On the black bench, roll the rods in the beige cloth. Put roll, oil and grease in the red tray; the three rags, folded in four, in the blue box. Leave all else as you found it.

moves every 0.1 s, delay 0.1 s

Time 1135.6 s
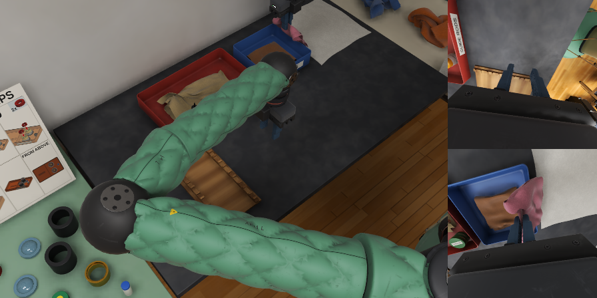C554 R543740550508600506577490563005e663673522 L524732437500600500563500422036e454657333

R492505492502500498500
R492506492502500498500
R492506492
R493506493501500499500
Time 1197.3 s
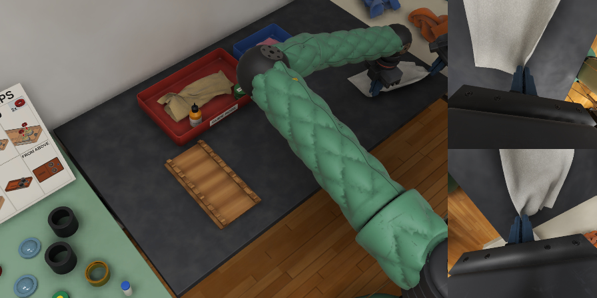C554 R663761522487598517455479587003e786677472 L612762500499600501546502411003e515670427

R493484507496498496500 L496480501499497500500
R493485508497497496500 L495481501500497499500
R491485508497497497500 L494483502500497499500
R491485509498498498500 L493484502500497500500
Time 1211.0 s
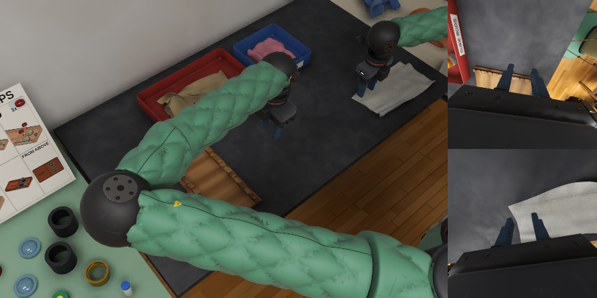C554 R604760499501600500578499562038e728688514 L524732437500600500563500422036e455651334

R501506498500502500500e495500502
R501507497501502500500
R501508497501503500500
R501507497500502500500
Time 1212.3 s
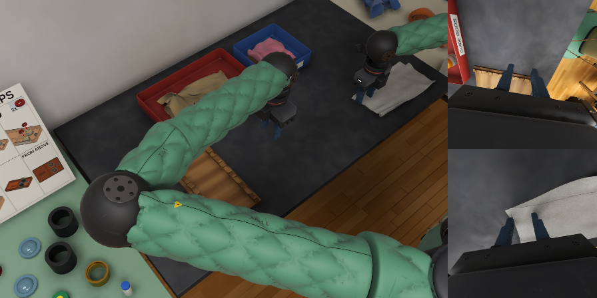C554 R604767498501600501581499559038e727690514 L524732437500600500563500422036e455652334

hold
R501502499500500500490
R501502499500500500490
R502502500500500500490
R502502500500500500490
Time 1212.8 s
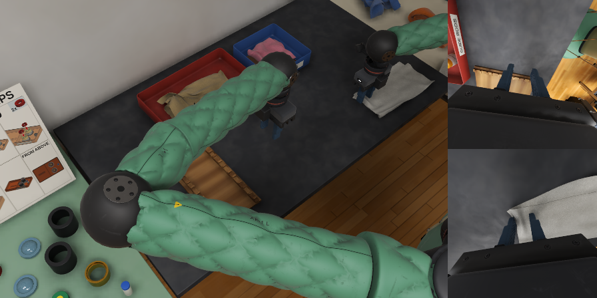C554 R605767498501600501581499559028e727690514 L524732437500600500563500422036e455652334

R501502499500500500490
R501502498499500500503
hold
hold
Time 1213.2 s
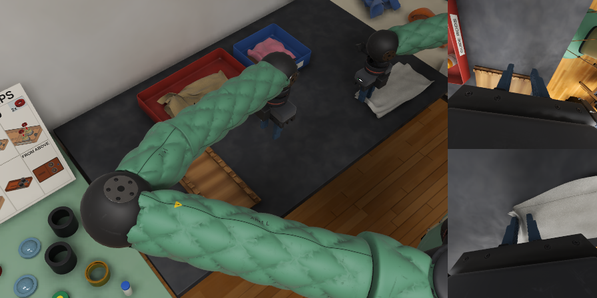C554 R605767498501600501581499559021e728690514 L524732437500600500563500422036e455652334

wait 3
R501502499500500500490
R502501500500500499490
R503501500500500499490
R502501500500500500490
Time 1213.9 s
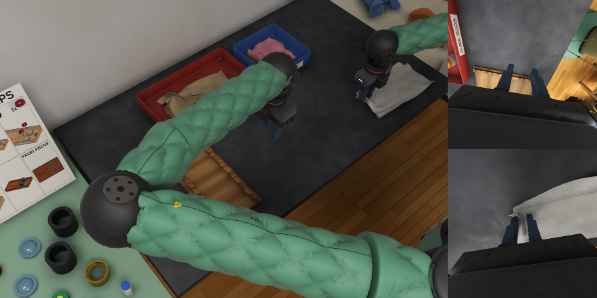C554 R605767499501600501581498559013e728690514 L524732437500600500563500422036e455652334

R501501499500501500493
R501501499500501499494
hold
hold
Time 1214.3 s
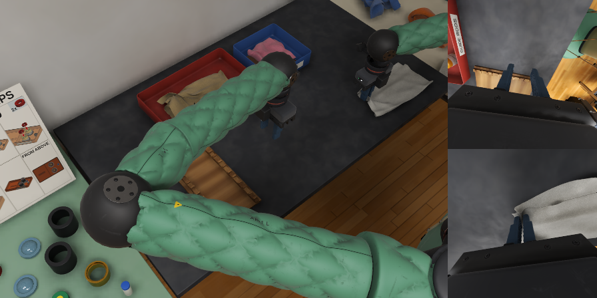C554 R606767499502600502581498558006e728690514 L524732437500600500563500422036e455652334

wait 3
R501500499500499500497
R502498499
R503494500500500500504
R504489501500499500504
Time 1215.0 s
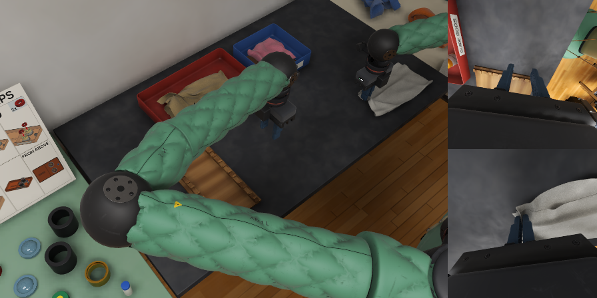C554 R606766499502600501581498559004e729690513 L524732437500600500563500422036e455652334

R504485501
R505484502499498501500
R505484502
R505484502499499501500
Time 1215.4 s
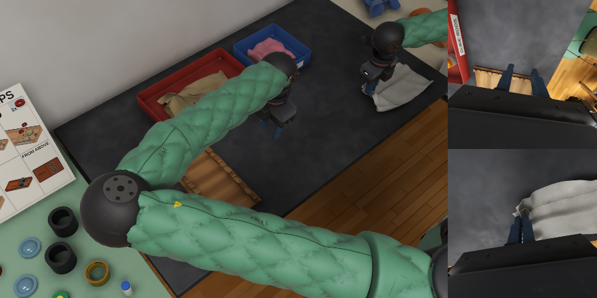C554 R608761501501600501579499561004e732688512 L524732437500600500563500422036e455652334

R506485503500498501500
R507486504499498501500
R507487504498498502500
R508488505498497502500
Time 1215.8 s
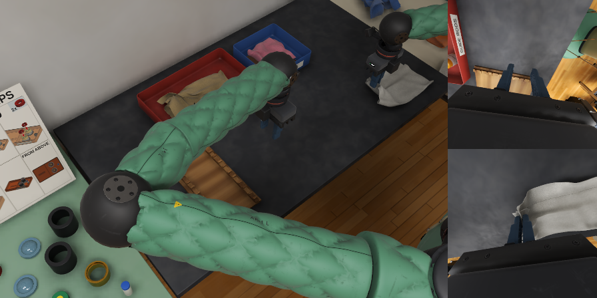C554 R611755502499600499578502563004e736686511 L524732437500600500563500422036e455652334

R510489505498497503500
R510490506498497503500
R510491506498497503500e511495495
R510491506498497504500 Le501500505
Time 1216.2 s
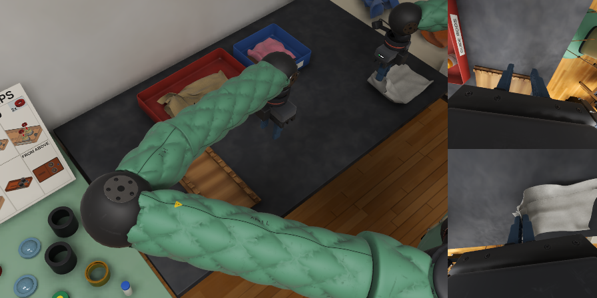C554 R615751505495600496575507566004e743684507 L524732437500600500563500422036e455652334

R509492505498498504500
R508493505498498503500
R506496503498498502500
R503496502
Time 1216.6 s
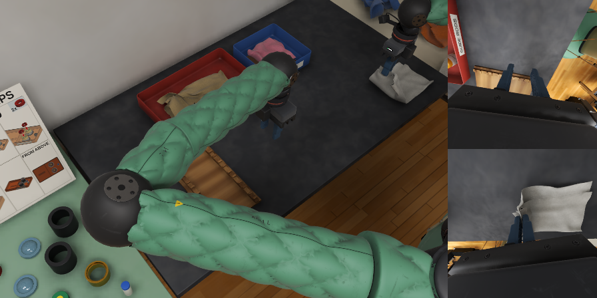C554 R619748508490599492572513568004e750682504 L524732437500600500563500422036e455651334

hold
R500498498
R500498498
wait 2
R501499500
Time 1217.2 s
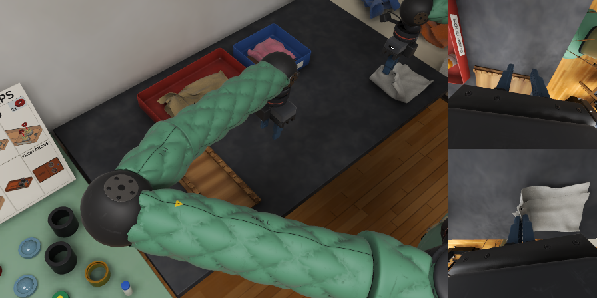C554 R620748509489599492571514569004e751681503 L524732437500600500563500422036e455651334

R502499501499499501500
R505499502498499503500
R508499504498498504500
R510500505498498504500
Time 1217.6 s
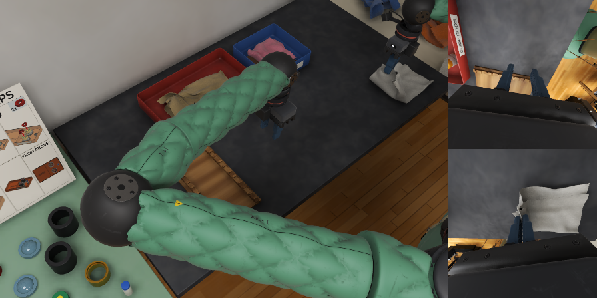C554 R621748510487599489570517569004e753682502 L524732437500600500563500422036e455651334

R510500505497498504500
R510500506497498505500
R510500507497498505500
R510500507497498505500
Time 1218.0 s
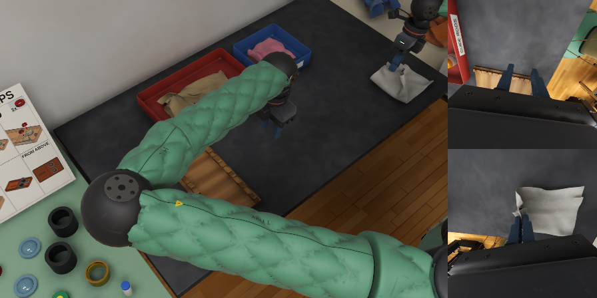C554 R626749513480597485566525571004e759682497 L524732437500600500563500422036e455651334

R510501506497498505500
R511502506497498505500
R511502506497498505500
R510503505496499505500
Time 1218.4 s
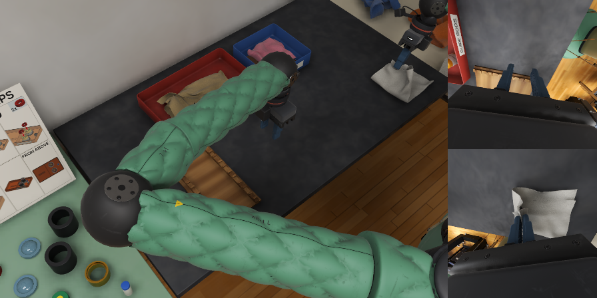C554 R631750516474594479562533571004e765682493 L524732437500600500563500422036e455651334

R509504505496500505500
R509505506496500505500
R509505506497499504500
R509505505497500504500
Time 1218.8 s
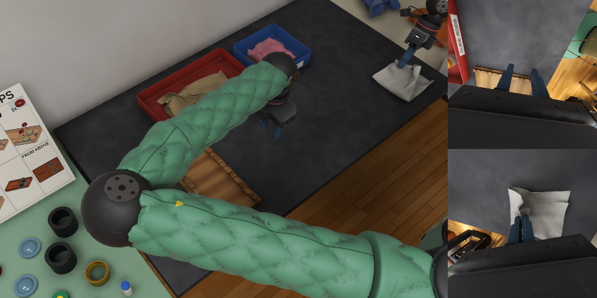C554 R635753519467591473559542569004e769682490 L524732437500600500563500422036e455651334

R509505505496501505500
R509506505496501505500
R509506504496501504500
R508506504496501504500
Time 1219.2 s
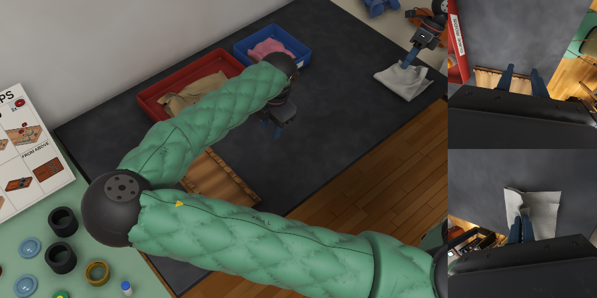C554 R639756522461586469556550566004e773682487 L524732437500600500563500422036e455651334

R508507504496502503500
R508508504495503502500
R507507504495503502500
R507507504496503502500
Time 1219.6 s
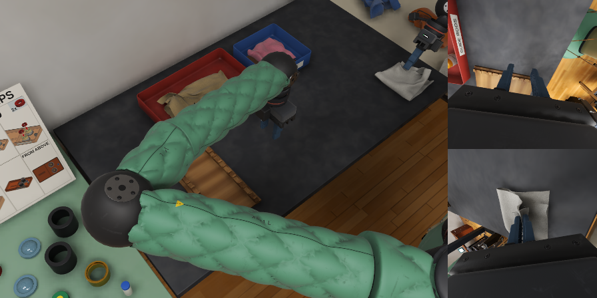C554 R643760525455582463556557560004e774682485 L524732437500600500563500422036e455651334

R506506503496503502500
R504503501497503501500
R502501500
hold
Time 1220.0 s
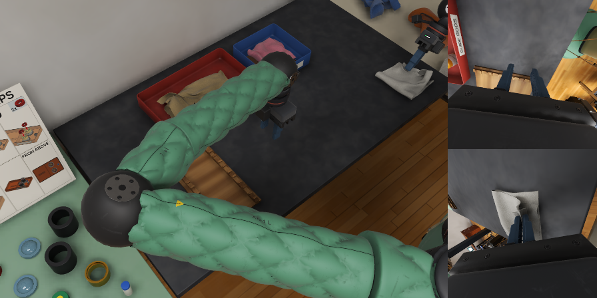C554 R645762526452579462557561555004e775683484 L524732437500600500563500422036e455651334

R500499499
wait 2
R499498497499501500516
R499497496
R499496497
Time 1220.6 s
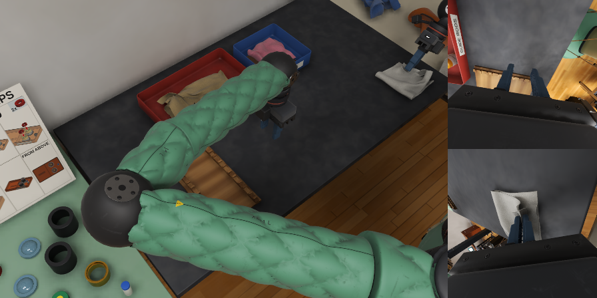C554 R644763526452579462557561554004e775683484 L524732437500600500563500422036e455651334

R500496498
R502496499
R503496501
hold
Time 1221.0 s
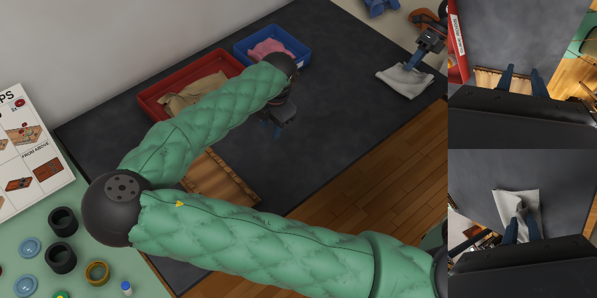C554 R645762525452579461558561554020e776682484 L524732437500600500563500422036e455651334

hold
hold
R501498499
R502497500
R504497502
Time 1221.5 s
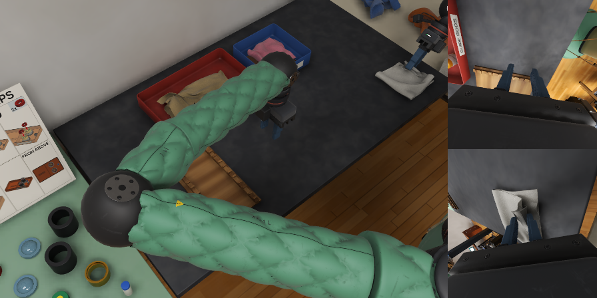C554 R645761526452579461558561554020e776682484 L524732437500600500563500422036e455651334

R506497503
R508496504
R508495505500501499500
R508494505501501498500
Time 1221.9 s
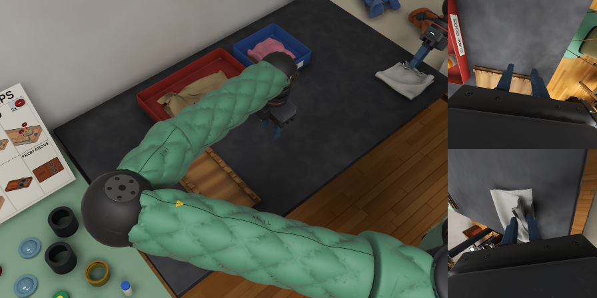C554 R649760529452579462558561554020e777682482 L524732437500600500563500422036e455651334

R507492504502500498500
R506491503502500497500
R505490503502500496500
R505489503503501496500
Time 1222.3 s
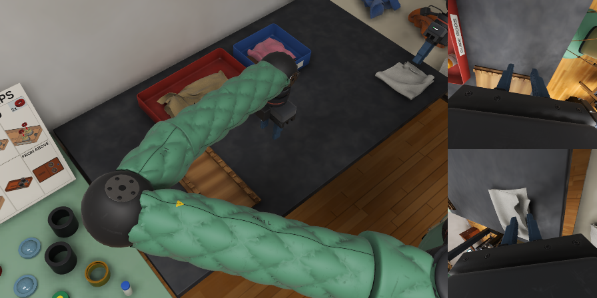C554 R651758531455582464561558555020e778681481 L524732437500600500563500422036e455651333

R505489503503501496500
R504489502503500496500
R503491501502500497500
R502493500502500498500
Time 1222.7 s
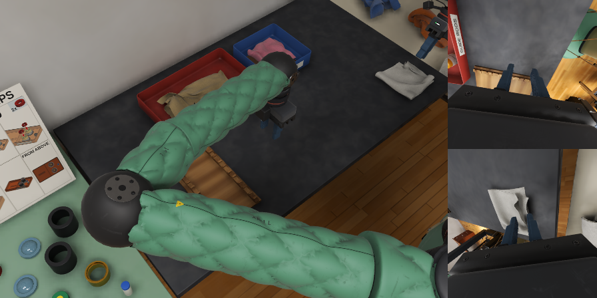C554 R653754532460586468564552557020e779680481 L524732437500600500563500422036e455651333

R502495500
hold
R500498499
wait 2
R498498497501500498522
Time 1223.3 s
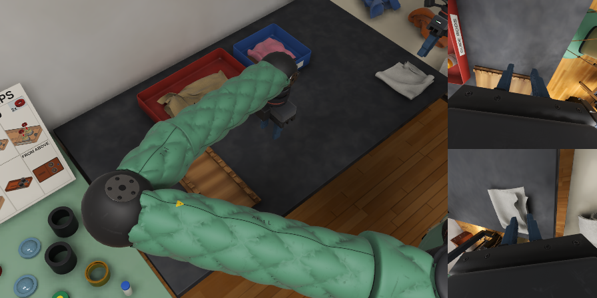C554 R654753533461586469565550557020e779680480 L524732437500600500563500422036e455651334

R496497495502501497500
R492497491504501495500
R489496487506500492500
R485495484508500490500
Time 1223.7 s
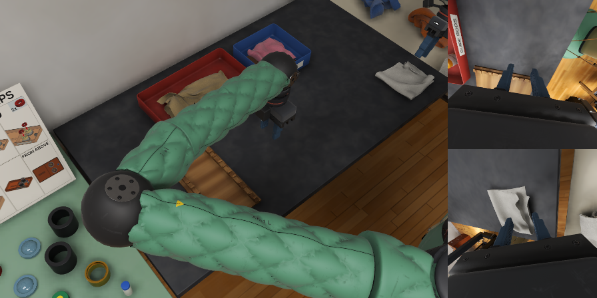C554 R652752531465589472568545558042e778680481 L524732437500600500563500422036e455651333

R483496482509501490500
R484499482509501489500
R484501483508501489500
R483503482507500490500e477504521
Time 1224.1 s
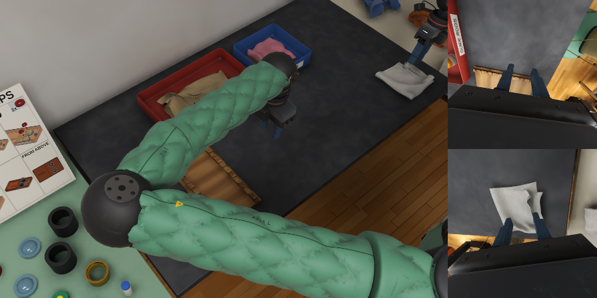C554 R645752524479596484574527562042e773681486 L524732437500600500563500422036e455651334

R484506482507500491500e477504520
R484508483507501492500e473503521
R484508484507501492500e472505521
R486507485506500492500
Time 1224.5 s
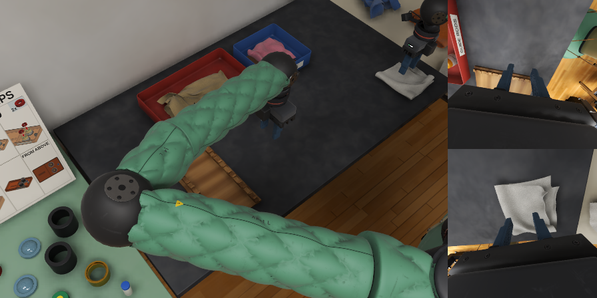C554 R638755517492600494577510563042e765682493 L524732437500600500563500422036e455651334

R489507486505500493500
R492504490504501496500
R495502494502500498500
R498500497501500498500 L500498498
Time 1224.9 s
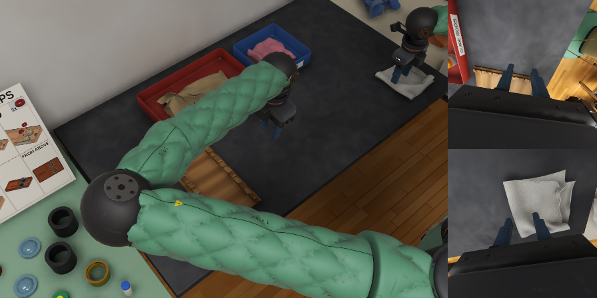C554 R633758512502600502578497563042e756684499 L524732437500600500563500422036e455651334

hold
hold
hold
R500500498
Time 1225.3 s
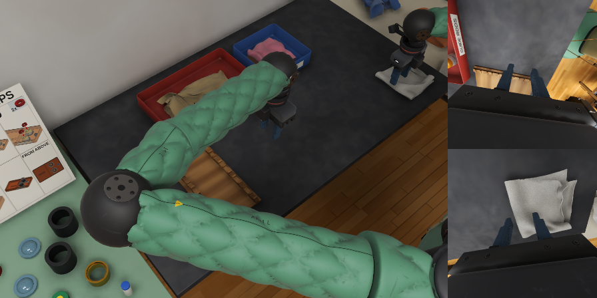C554 R632759512504600503578495563042e755685500 L524732437500600500563500422036e455651334

R499501498
R499503499
R499506499
R499507498
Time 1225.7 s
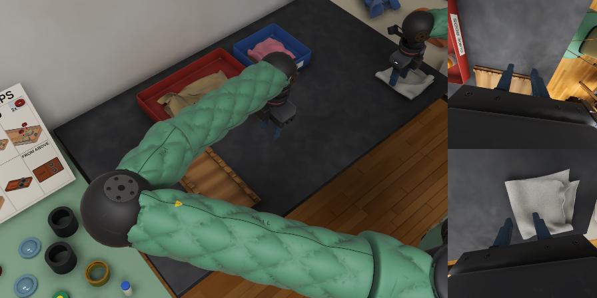C554 R632760512504600503578495563042e755685501 L524732437500600500563500422036e455651334

R500507498
R500506499
R500504499
R499504499
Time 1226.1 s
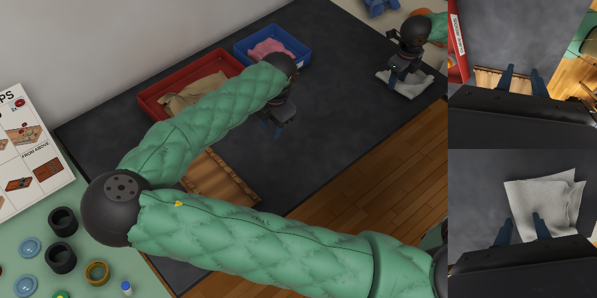C554 R632764512504600503578495563042e754686501 L524732437500600500563500422036e455651334

R500504499
R500503498
R500502498
R500501499
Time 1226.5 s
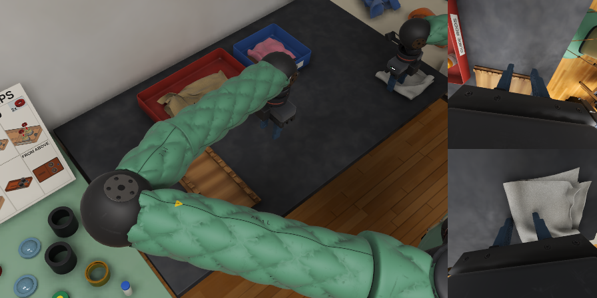C554 R632766511504600503578495563042e754687501 L524732437500600500563500422036e455651334

R500500499
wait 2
R501500500500500500493
R502500500
R503500501500500500493
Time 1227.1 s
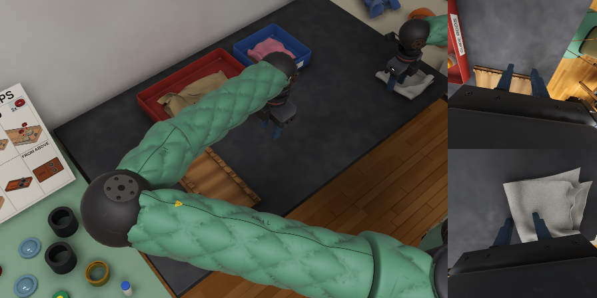C554 R632767512504600503578495563039e754687501 L524732437500600500563500422036e455651334

R503500501501500500493
R502500500501500500493
R502500500500500500493
R502500501500500500493
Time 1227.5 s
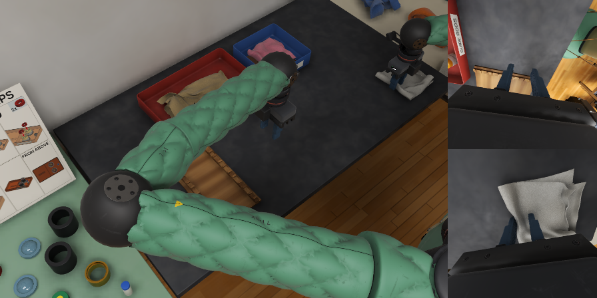C554 R633766512504600504578494563022e755687500 L524732437500600500563500422036e455651334

R503500501500500499493
R503500501
R502501500501500500494
R502501500501500500500
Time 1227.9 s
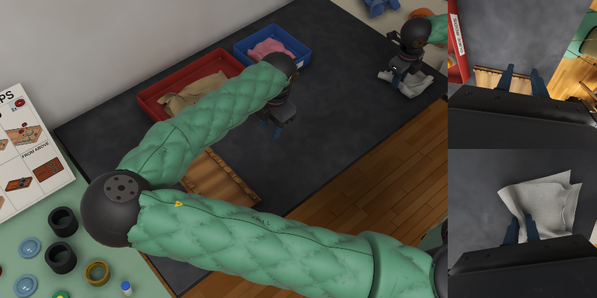C554 R634766513505600504578494563016e755687500 L524732437500600500563500422036e455651334

R503501501500500499495
hold
R501501499500500500496
hold
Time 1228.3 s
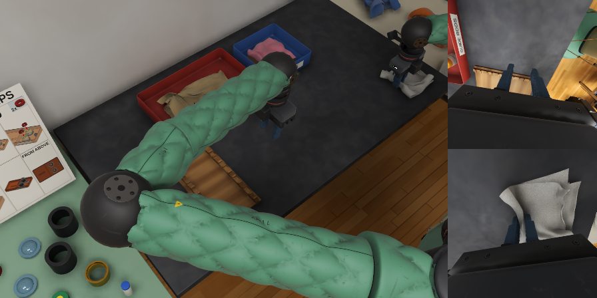C554 R635766514506600504578493563012e755687500 L524732437500600500563500422036e455651334

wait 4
R501500499500500500490
R501500500
R501500500
R501499500
